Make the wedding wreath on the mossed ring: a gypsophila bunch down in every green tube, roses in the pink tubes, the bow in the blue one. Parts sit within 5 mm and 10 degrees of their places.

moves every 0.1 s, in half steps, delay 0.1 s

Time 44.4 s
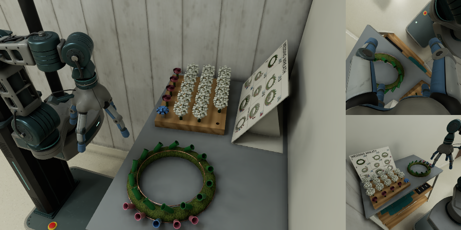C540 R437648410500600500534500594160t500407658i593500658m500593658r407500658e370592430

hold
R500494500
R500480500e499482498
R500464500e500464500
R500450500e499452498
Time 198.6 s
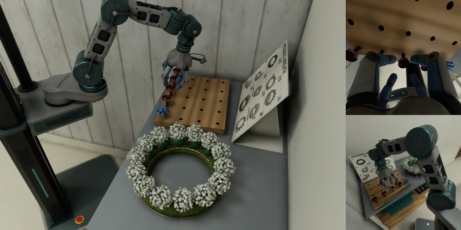C540 R495674509472596501430480431054t500464657i536500657m500537657r464500657e447586495

R491528499i495500500m500496500r505500500
R494520500t500504500i495500500m500496500r505500500
Rt500504500i495500500m500496500r505500500
Ri495500500m500496500r505500500
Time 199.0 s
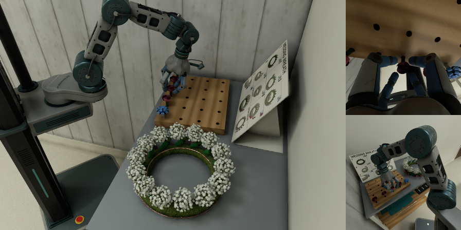C540 R493680509472596501430480431046t500468657i531500657m500532657r469500657e447587495

Rt500504500i495500500m500496500r505500500
Rt500503501i499500500m500496501r501500500
Rt500504501m500496501
Rt500498500i500500499m500495500r500500499
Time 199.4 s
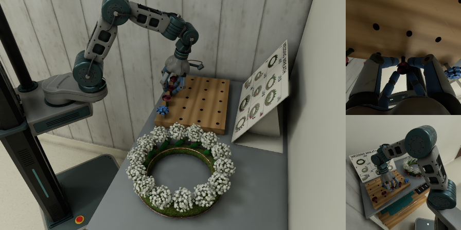C540 R493680509472596501430481431037t500472657i528500658m500528657r472500658e447587495

Rt500503498i492500497m500495497r508500497
R500500500t500509496i484500494m500487494r516500494
R500492500t500516494i477500490m500480490r523500490
R500478500t500516493i477500489m500479489r523500489
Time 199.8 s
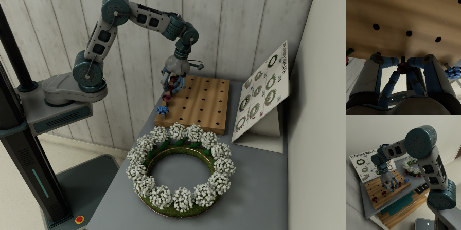C540 R493680509472596501430481431035t500472657i527500657m500526657r473500657e447587495

R500460500
R492448496498502501500m500480490
R465450487493508505500
R437460474488514507500
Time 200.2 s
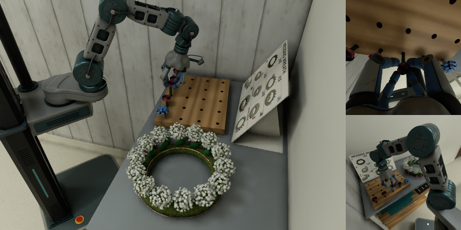C540 R493673509472596501430480432032t500474657i525500657m500525656r475500657e444585495

R420472455482520504500
R415480437478524499500
R416486422478524493500
R422490416480522486500
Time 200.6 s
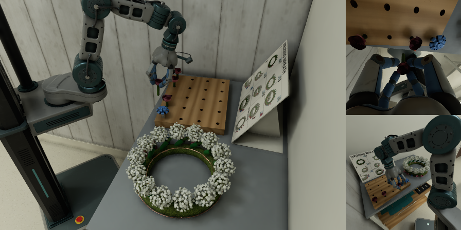C540 R478667500470595494422472444032t500474657i525500657m500525656r475500657e430579492

R428492409482520481500
R435494404484518478500
R440496400484516474500
R445500397485516471500e388512449
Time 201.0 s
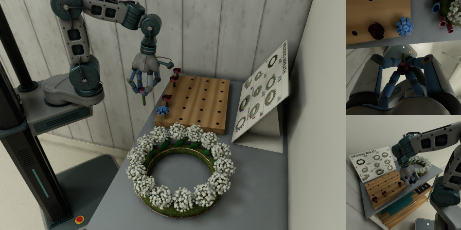C540 R463665481482597486411478460032t500474657i525500657m500525656r475500657e408577483

R449502395489514470500e389518451
R455504393491514469500e391522463
R466508402491512469500e401524479
R475510409493512469500e417516466
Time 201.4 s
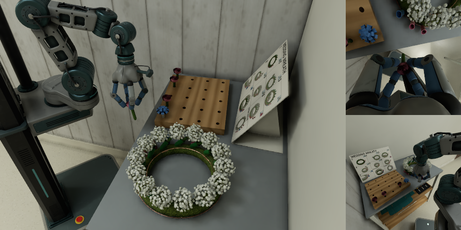C540 R454665462499598481405493470032t500474657i525500657m500525656r475500657e385580473

R484516416493512469500e432498442
R489522423495510470500e448484440
R500526447496508472500e469480456
R509526473497508475500i478499489r522499489e488484473
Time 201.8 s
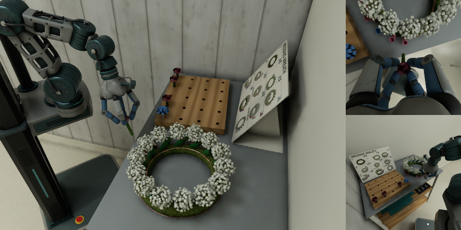C540 R450669441521594474403516479032t500474657i525500657m500525656r475500657e370580464

R513526489499506481500i478499489r522499489e503488484
R513524495500502487500i478499489r522499489e510492492
R508516499i478499489r522499489e511494496
R505506502i478498489r522498489
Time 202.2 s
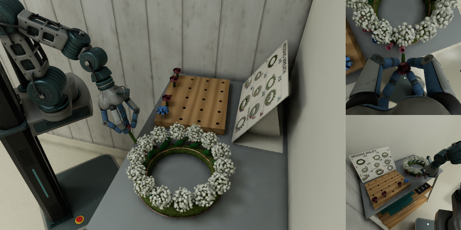C540 R452674436532590472406529483032t500474657i525500657m500525656r475500657e370578460

R503500501499500498500i478498489r522498489
Ri478498489r522498489
Ri478498489r522498489
R503502501i478498489r522498489
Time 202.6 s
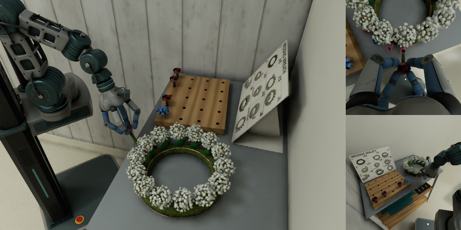C540 R453675437534590472406530483032t500474657i525500657m500525656r475500657e371577460

R506506498499500498500i478498489r522498489
R509510497i478498489r522498489
R511512494i478498489r522498490
R511514494497500499500i478498489r522498490
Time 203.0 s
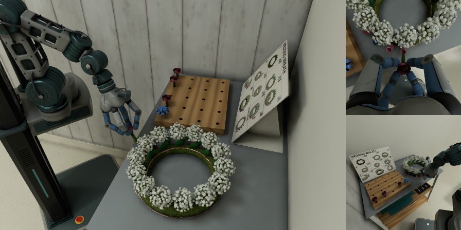C540 R454675436535589472406531483032t500474657i525500657m500525656r475500657e373577460

R512514491i478498489r522498489
R512516491i478498489r522498489
R513518489i478498489r522498489e530500493
R515522488i478498489r522498489e531502491
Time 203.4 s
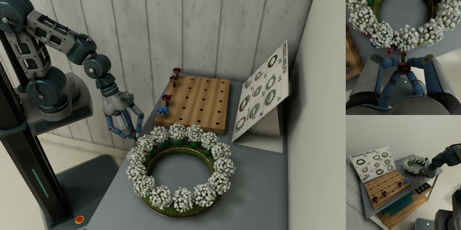C540 R456678435535589471407531483032t500474657i525500657m500525656r475500657e378577460

R511520490i478498490r522498490
R510514492i478498490r522498490
R507508495i478498489r522498489
Ri478498489r522498489
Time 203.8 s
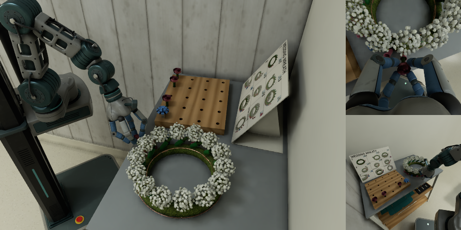C540 R459683432535589471406531483032t500474657i525500657m500525656r475500657e383577459

Ri478498489r522498490
Ri478497489r522497490
Ri478497490r522497490
Ri478497490r522497490
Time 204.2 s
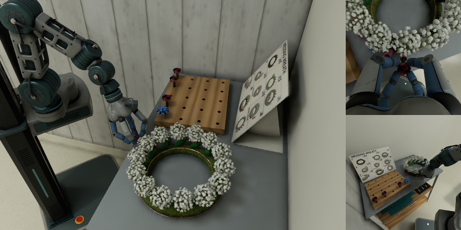C540 R459683432535589471407531483032t500474657i525500657m500525656r475500657e384577459

Rt500507497i489499495m500490495r511499495
R500500500t500501500i500500499m500499500r500500499
R498498501t500498500i502500500m500502500r498500500
Rt500496500i504500500m500504500r496500500
R497494503t500489500i511500500m500511500r489500500
R495488504t500487500i513500500m500513500r487500500
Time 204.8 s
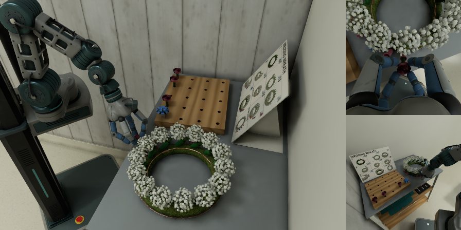C540 R459683432535589471407531483038t500471657i528500657m500528657r472500657e383577459

R491476510t500492500i509500500m500509500r491500500
R484460514501500502500t500498500
R477456525496498508500
R473466537487496517500
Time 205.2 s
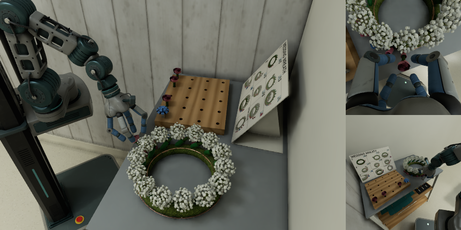C540 R457678434535589471406531483060t500460657i539500657m500539657r461500657e377577459

R477478547482494526500e517500505
R486484550479492531500e545500513
R487490552479490535500
R498492554481490537500
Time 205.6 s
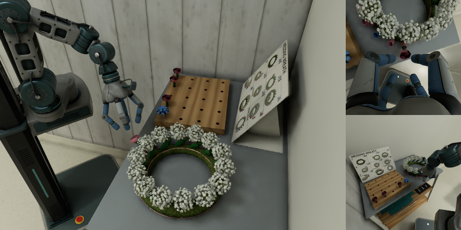C540 R451672442522590462404514476059t500461657i540500657m500539657r461500657e378577460

R504492558483490536500
R507490566483490536500
R516488577486490537500
R526490588491490539500
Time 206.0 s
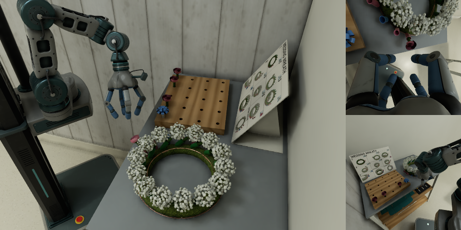C540 R451670454503588452406486468059t500461657i540500657m500539657r461500657e394578467

R536490598495490538500
R544490603500490534500
R554490606507490530500
R559492602511490524500
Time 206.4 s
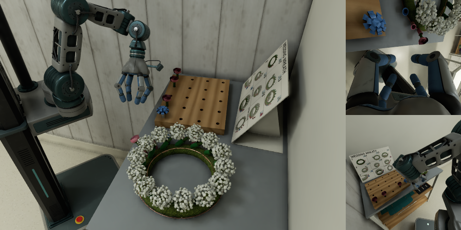C540 R456667471487584448414464463059t500461657i540500657m500539657r461500657e416581483

R564494598516490520500
R567496597520490514500
R570496594525490510500
R573498588528490507500
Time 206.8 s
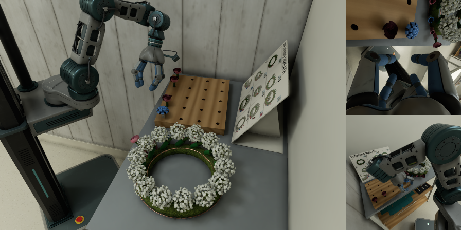C540 R468666492476586455424454453059t500461657i540500657m500539657r461500657e433585500

R576500585530490502500
R577502583533490498500
R574502573535488496500
R567506561534488494500
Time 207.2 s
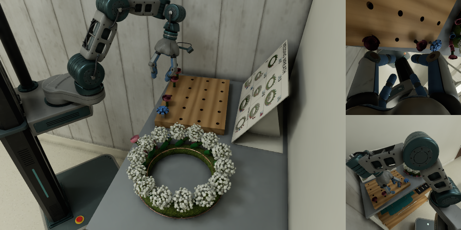C540 R483666512475592471430462440059t500461657i540500657m500539657r461500657e443590509

R554510548531490493500e520570473
R540512534527492492500
R528512519521494492500
R519516512515496495500
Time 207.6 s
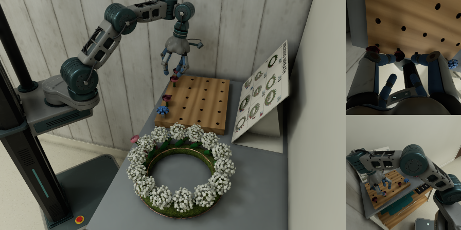C540 R495668525479597490435479427059t500461657i540500657m500539657r460500657e448602506

R513514506509498497500
R505506502506500498500
hold
R500500500
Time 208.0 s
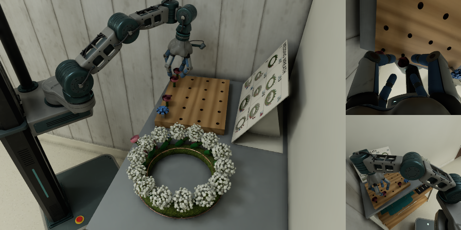C540 R499671527482598499436487424059t500461657i540500657m500539657r461500657e450609505

hold
R499504498t500504500i496500500m500496500r504500500
R496516499
R492530501497500499500t500504500i496500500r504500500
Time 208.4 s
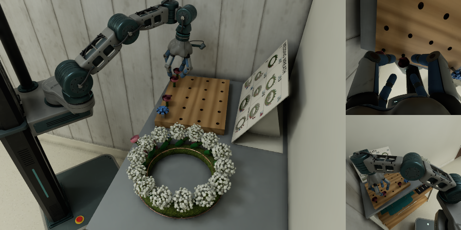C540 R499671527482598499436488424058t500462657i539500657m500538657r461500657e450610505

R492540501t500504500i496500500m500496500r504500500
R492538501t500504500i496500500r504500500
R493530498t500504500i496500500m500497500r504500500
R496520499t500504500i496500500m500497500r504500500
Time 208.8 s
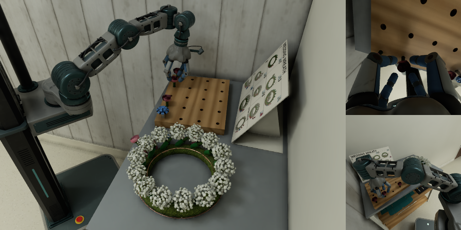C540 R498678527483598498436487424047t500467657i534500657m500534657r466500657e449616505

Rt500504500i496500500m500497500r504500500
Rt500504500i496500500m500497500r504500500
Rt500504500i496500500m500497500r504500500
Rt500504500i496500500m500497500r504500500
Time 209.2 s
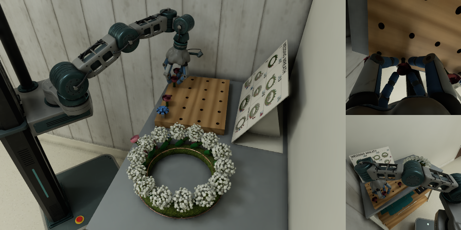C540 R497681527483598498436487424039t500472657i529500657m500530657r471500657e449619505

R500500500t500502500i496500500m500496500r504500500
Rt500502499i495500498m500496499r505500498
Rt500508496i487500494m500487495r513500494
Rt500513493i479500489m500480490r521500489
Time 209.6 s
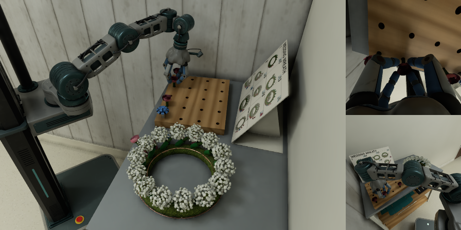C540 R497681527483598498436487424036t500474657i527500657m500529657r473500657e449619505

R500490500t500513494i478500490m500479490r521500490
R500478500i479500490
R499460498
R492448496
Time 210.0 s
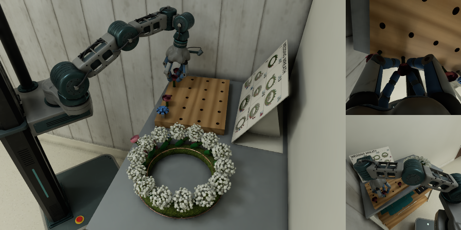C540 R497678527483598498436487424032t500476656i526500657m500527656r475500656e448617505

R468452482496496506500
R440462464491490512500
R421470448487484516500
R413476438483478519500
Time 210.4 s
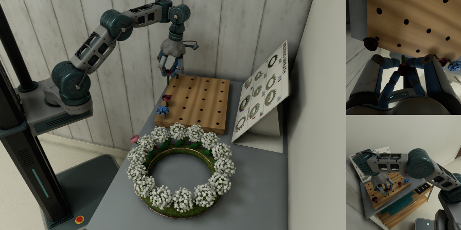C540 R489668522478597494440482422032t500476656i526500657m500527656r475500656e444605502

R411482432481476518500
R414484427481476513500
R416486422482476509500
R420488416483476506500
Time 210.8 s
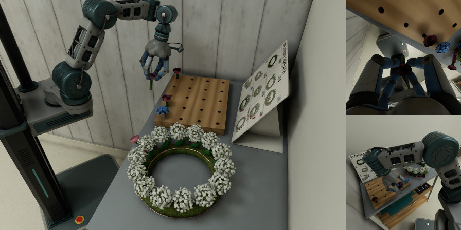C540 R471664507472593478456467416032t500476656i526500657m500527656r475500656e433591496

R427490412484476502500
R432492408484478497500
R437494404483478494500
R448498398482478492500
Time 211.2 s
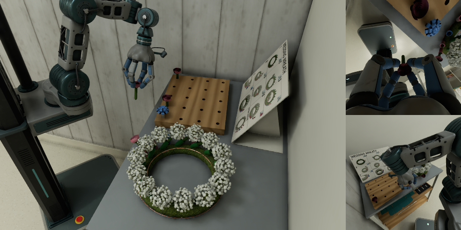C540 R456662488477590464470458414032t500476656i526500657m500527656r475500656e418582486

R463506394481476488500
R480512392479476482500
R503522397477478479500
R524530408477480477500
